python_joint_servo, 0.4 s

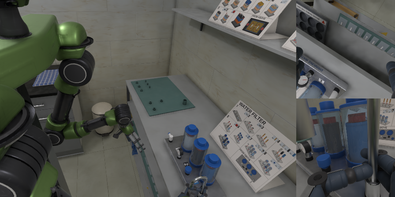R joints -3 14 62 88 -94 -12, 591 27 96, 54 84 -4, 84 -54 -3, 0, tips 0 25 119, 12 31 146, -12 32 146. L joints 6 -32 144 -23 -109 -63, 301 255 104, 41 -17 -90, -51 78 -37, 126, tips 0 75 145, 12 -74 147, -12 -74 147. Torso joints 696. Base. Camera 331 -444 883, 4 83 -56, 100 -2 4
right.servo_j([-0.047, 0.242, 1.083, 1.541, -1.649, -0.201])
right.gripper.move(0.000)
right.move_thumb(0.000, 0.025, 0.119)
right.move_index(0.012, 0.031, 0.146)
right.move_middle(-0.012, 0.032, 0.146)
left.servo_j([0.104, -0.557, 2.511, -0.401, -1.901, -1.108])
left.gripper.move(0.126)
left.move_thumb(0.000, 0.075, 0.145)
left.move_index(0.012, -0.074, 0.147)
left.move_middle(-0.012, -0.074, 0.147)
torso.move(0.696)
base.move(0.000, 0.000, 0.000)

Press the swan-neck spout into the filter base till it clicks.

right.servo_j([-0.046, 0.243, 1.086, 1.534, -1.648, -0.194])
right.gripper.move(0.037)
right.move_thumb(0.000, 0.001, 0.140)
right.move_index(0.012, 0.059, 0.146)
right.move_middle(-0.012, 0.058, 0.146)
left.servo_j([0.104, -0.555, 2.508, -0.401, -1.901, -1.108])
